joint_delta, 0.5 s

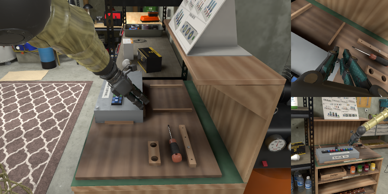R joints 125 37 44 119 -122 -58 -78, 781 -181 113, 63 -11 -77, -17 -99 0, 15. Torso joints 643. Camera 472 -844 558, 38 77 -50, 90 -44 1

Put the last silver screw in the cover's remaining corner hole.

R531553479479524530418510 T501
